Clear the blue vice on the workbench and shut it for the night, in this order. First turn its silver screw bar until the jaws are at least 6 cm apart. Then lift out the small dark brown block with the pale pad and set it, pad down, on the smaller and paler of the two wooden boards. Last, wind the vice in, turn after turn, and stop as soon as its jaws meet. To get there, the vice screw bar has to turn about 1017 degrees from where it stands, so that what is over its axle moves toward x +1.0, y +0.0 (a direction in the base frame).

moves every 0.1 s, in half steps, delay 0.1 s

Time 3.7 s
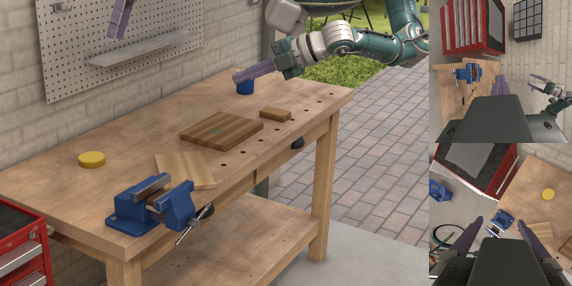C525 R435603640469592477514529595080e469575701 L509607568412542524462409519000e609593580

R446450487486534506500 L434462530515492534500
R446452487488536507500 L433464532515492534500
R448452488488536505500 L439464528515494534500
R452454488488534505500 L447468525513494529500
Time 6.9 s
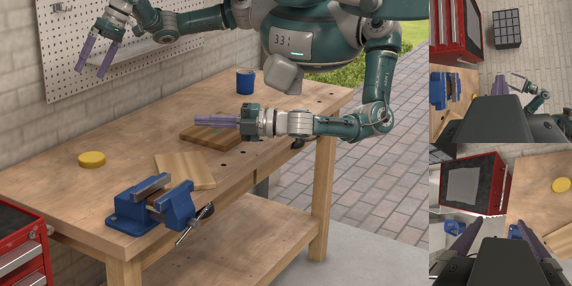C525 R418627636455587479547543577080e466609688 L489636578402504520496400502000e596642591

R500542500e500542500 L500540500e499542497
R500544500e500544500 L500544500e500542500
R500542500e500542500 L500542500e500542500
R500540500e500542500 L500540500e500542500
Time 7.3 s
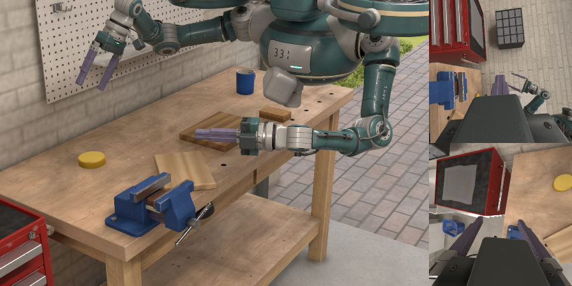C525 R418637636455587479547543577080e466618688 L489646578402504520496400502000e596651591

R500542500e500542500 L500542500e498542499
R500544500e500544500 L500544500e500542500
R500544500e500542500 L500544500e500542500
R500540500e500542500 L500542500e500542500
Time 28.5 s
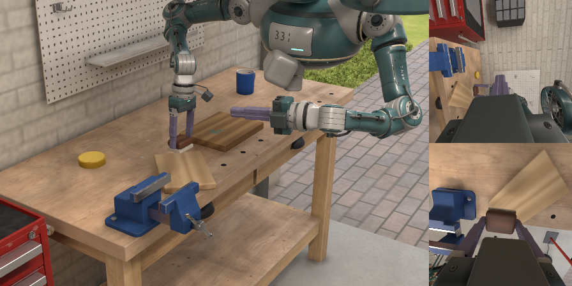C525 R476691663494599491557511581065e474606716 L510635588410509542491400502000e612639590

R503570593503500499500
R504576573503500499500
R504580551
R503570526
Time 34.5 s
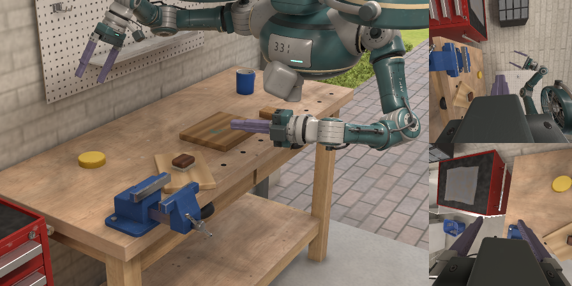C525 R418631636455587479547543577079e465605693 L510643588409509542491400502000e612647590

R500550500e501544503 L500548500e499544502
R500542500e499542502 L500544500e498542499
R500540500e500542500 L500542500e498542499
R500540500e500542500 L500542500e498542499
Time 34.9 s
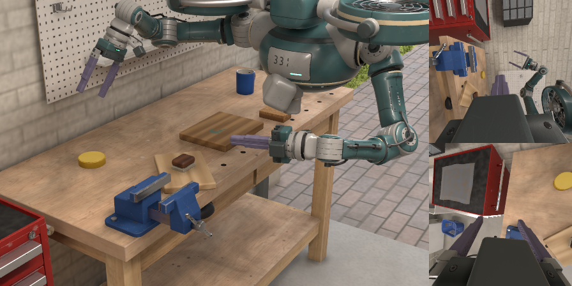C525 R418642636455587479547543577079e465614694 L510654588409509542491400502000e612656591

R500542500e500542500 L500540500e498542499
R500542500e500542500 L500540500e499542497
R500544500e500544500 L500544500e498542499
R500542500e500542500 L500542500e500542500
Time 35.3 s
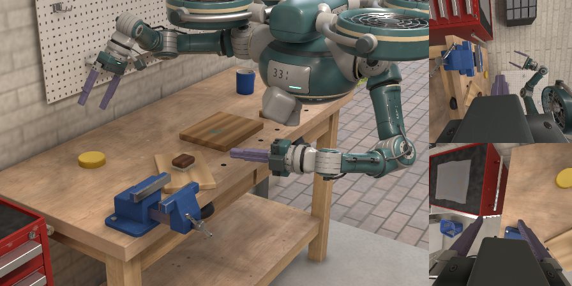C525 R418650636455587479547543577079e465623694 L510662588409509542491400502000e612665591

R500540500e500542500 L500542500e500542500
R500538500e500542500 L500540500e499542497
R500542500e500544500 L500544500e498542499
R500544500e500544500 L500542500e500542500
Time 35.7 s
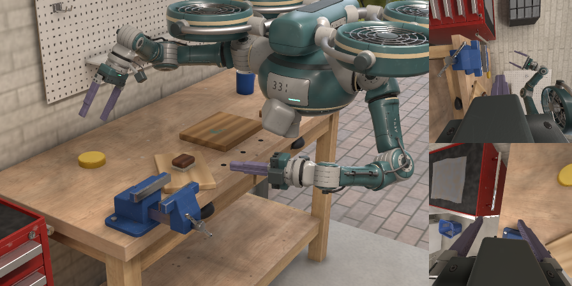C525 R418659636455587479547543577079e465632694 L510672588409509542491400502000e612673591

R500542500e500542500 L500540500e500540500
R500540500e500540500 L500540500e499540497
R500542500e500540500 L500542500e498542499
R500544500e500542500 L500544500e500544500
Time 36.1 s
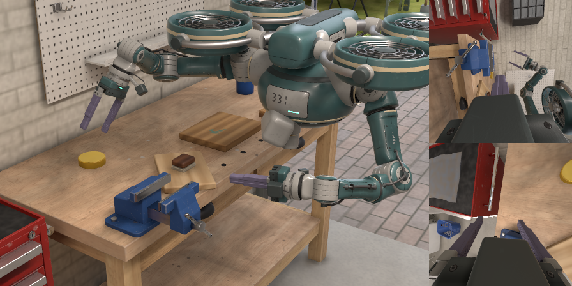C525 R418668636455587479547543577079e465641694 L510680588409509542491400502000e612682591

R500544500e500544500 L500544500e500544500
R500540500e500544500 L500542500e500542500
R500540500e500542500 L500540500e498542499
R500542500e500542500 L500540500e498542499
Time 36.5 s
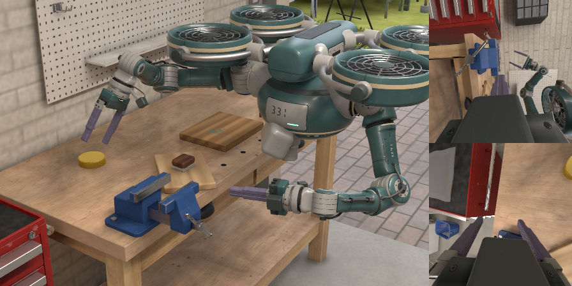C525 R418677636455587479547543577079e465650694 L510689588409509541491400502000e612691591

R500544500e500544500 L500544500e500542500
R500544500e500544500 L500544500e500542500
R500542500e500542500 L500542500e500542500
R500540500e500542500 L500540500e499542497
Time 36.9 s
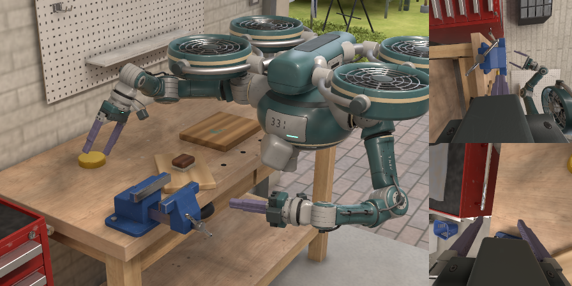C525 R418686636455587479547543577079e465658694 L510698588409509541491400502000e612700591

R500534500e499540497 L500534500e500540496
R500526500e500534496 L500526500e500534496
R500516500e499520497 L500516500e499520497
Re500508500 Le500508500
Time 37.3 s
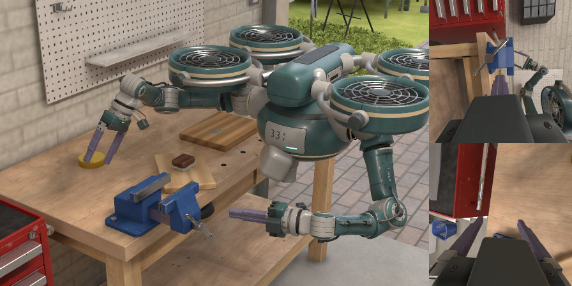C525 R418692636455587479547543577079e465666693 L510705588409509541491400502000e612708590

hold
hold
L485506513499502497500
L469510527
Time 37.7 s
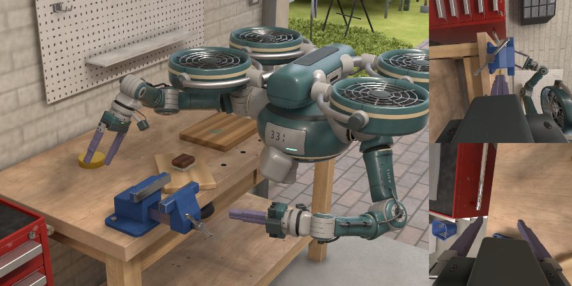C525 R418693636455587479547543577079e465667693 L510705588409509542491400502000e612709590

L458512535497502496500
L456514539498502495500
L460518541499502493500
L465526539497502492500
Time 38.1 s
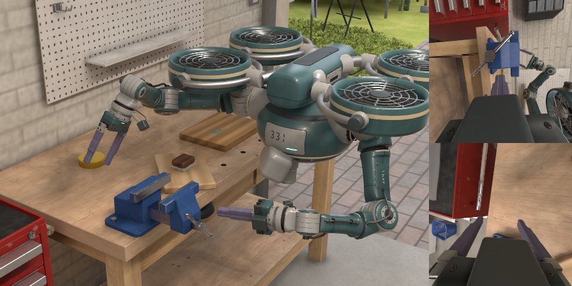C525 R418693636455587479547543577079e465667693 L502707595411513543488401503000e607709590

L476540531495502488500
L484554519494502486500
L488566501494498481500
L482574487492494480500
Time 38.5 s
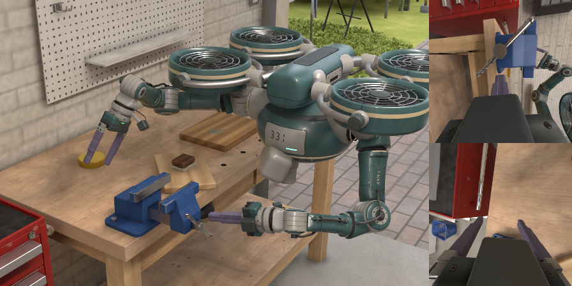C525 R418693636455587479547543577079e465667693 L497715600412520544481402506000e602710592

L471570464489486481500
L458562444489480486500
L446544420490474493500
L437510407492470503500
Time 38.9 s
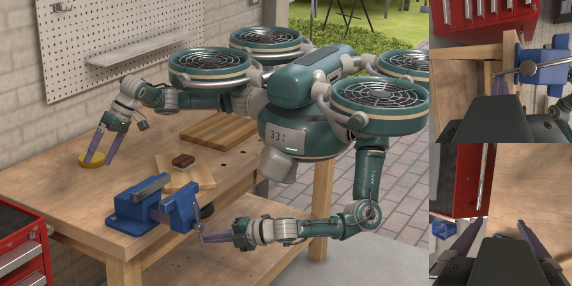C525 R418693636455587479547543577079e465667693 L491728595412533535468406510000e597709592

L437466405496470513500
L446426415498472523500
L466394443503482530500
L487378476506494534500
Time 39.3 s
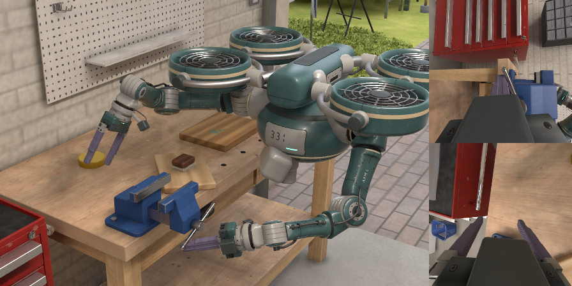C525 R418693636455587479547543577079e465667693 L479722577404525515476403507000e587707592

L514378518508506533500
L534388548508516529500
L553428577508526515500e549512495
L563470593506532505500e554512495
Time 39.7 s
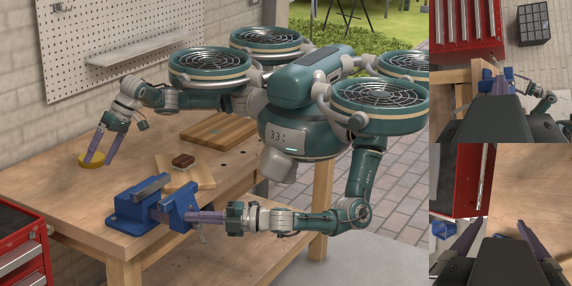C525 R418693636455587479547543577079e465667693 L482703580402507520494400503000e590708592

L566520597502532492500e551512500
L559558589498530481500
L541594567495522473500
L520618537492512467500
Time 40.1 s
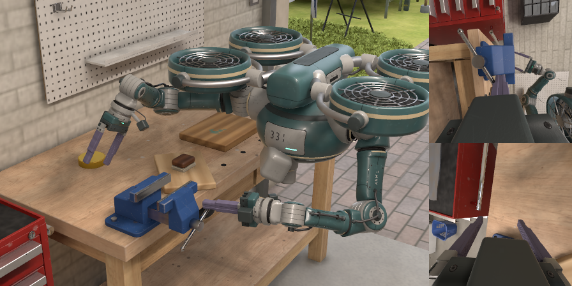C525 R418693636455587479547543577079e465667693 L494705599409511541489401504000e600710592

L493624496489498468500
L472618466488488470500
L454588435487478480500
L439548410488470492500
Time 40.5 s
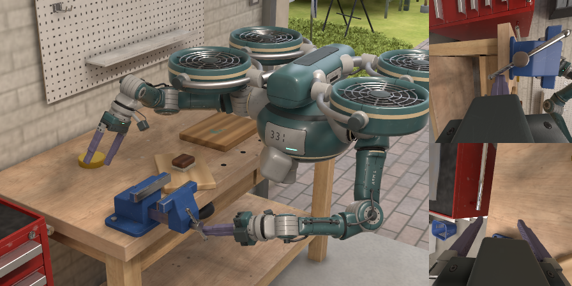C525 R418693636455587479547543577079e465667693 L493725599413530539472405509000e598710592

L436500399491468505500
L438458403495470515500
L451418423499476524500
L469392449505484531500
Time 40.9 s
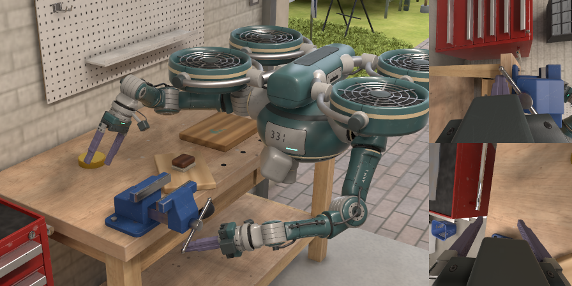C525 R418693637455587479547543577079e465667693 L479725580406528518473404508000e587707592

L494380486508496533500
L517380520509508531500
L539400552508518524500e541510493
L556438581506528514500
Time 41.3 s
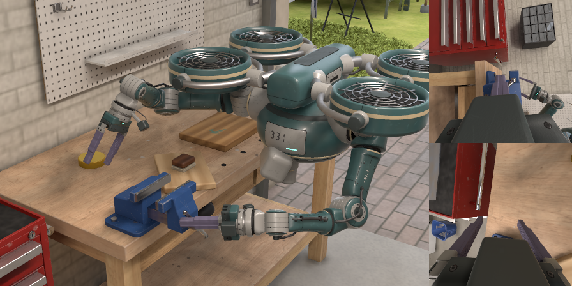C525 R418693636455587479547543577079e465667693 L480703580402508519493400503000e587707592

L564488596504532500500
L564530596501532489500
L553572584497526479500
L535602560494518472500
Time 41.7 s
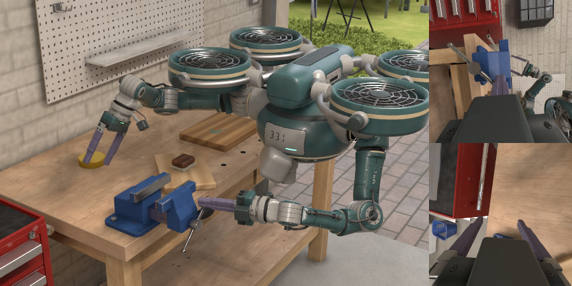C525 R418693636455587479547543577079e465667693 L492702598408508539492400502000e597710592

L510620525489508468500
L488624488489496468500
L467612455487486471500
L449582426486476482500
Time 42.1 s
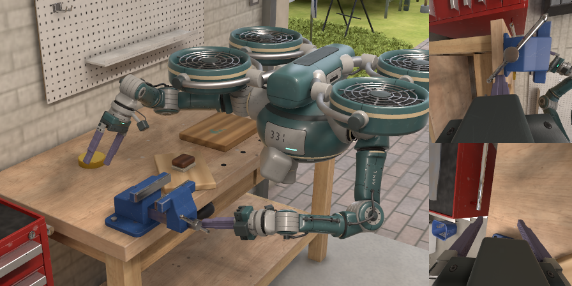C525 R418693636455587479547543577079e465667693 L492724600413529540473404509000e598711593

L437534405489468495500
L436494399493466505500
L441446407497470519500
L454412426500478527500
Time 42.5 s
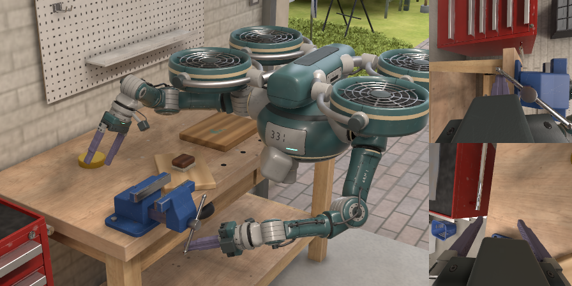C525 R418693637455587479547543577079e465667693 L480728584407532520470405509000e588708593

L476388459504488533500
L498378495507500532500
L524384532508512529500e531506491
L543406561509522522500e544512492
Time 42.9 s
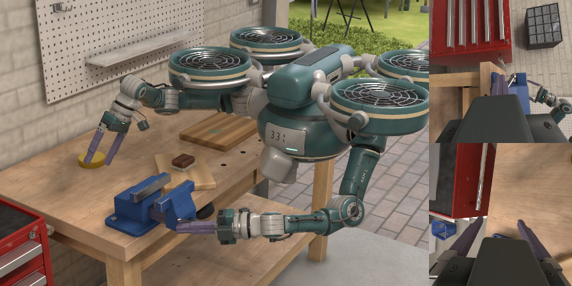C525 R418693636455587479547543577079e465668693 L477707579402511517489401504000e585707593

L558456586506530510500
L564496596504532497500
L560544592499530484500
L552580581496526476500
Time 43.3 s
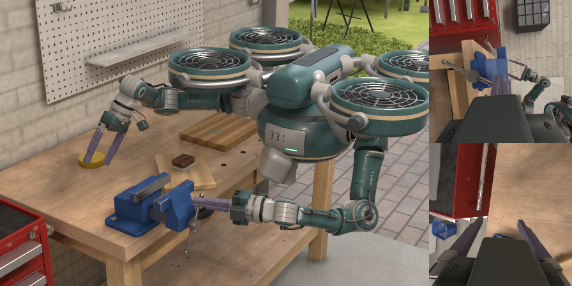C525 R418693636455587479547543577079e465668693 L488700595407506535495400502000e594710592

L529610550493516470500
L507624517489504468500
L480622477488492470500
L461610448486482473500
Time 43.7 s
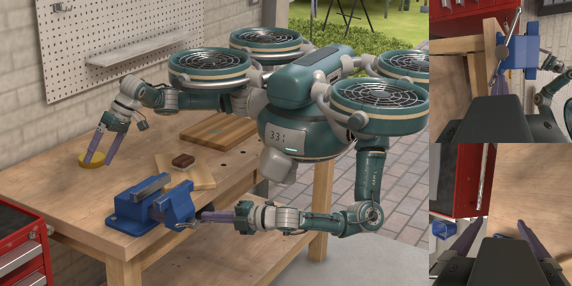C525 R418693636455587479547543577079e465668693 L492716603412522542480402507000e598711593

L446568420487474485500
L437526402490468497500
L436480399493468510500
L443440407497472521500
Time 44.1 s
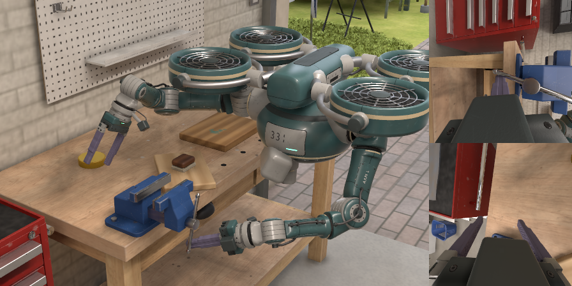C525 R418693636455587479547543577079e465668693 L481730588409533524468406509000e589709593

L461404434502480528500
L479384465507490532500
L505380507507502532500
L526388537508514529500e532506493
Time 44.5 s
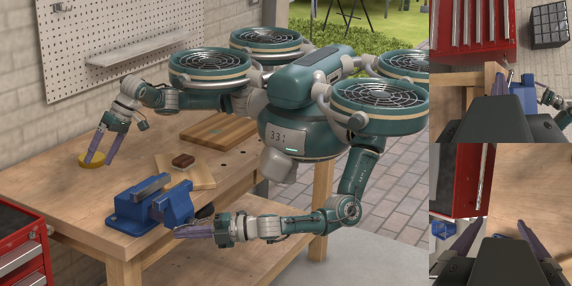C525 R418693636455587479547543577079e465668693 L475712579402515515486401504000e583706593

L549420568509524518500
L561464590505530507500
L566510597503532495500
L560550592499530484500
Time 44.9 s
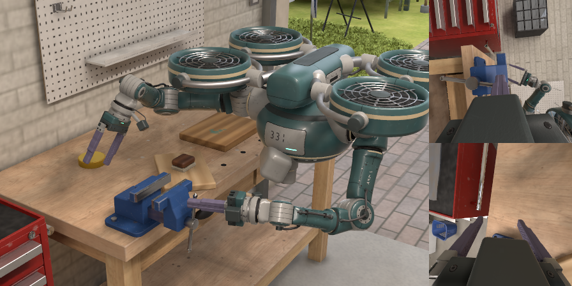C525 R418693636455587479547543577079e465667693 L483698591404503529497400501000e592709592

L544590570495524473500
L525616544492514467500
L497622505489502468500
L477618473486492469500
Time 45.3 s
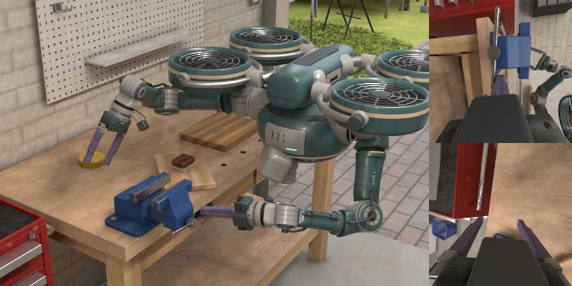C525 R418693636455587479547543577079e465667693 L491715604412520543481402507000e598711593

L462590446487482476500
L457554432489478486500
L471526450494484495500
L488512474
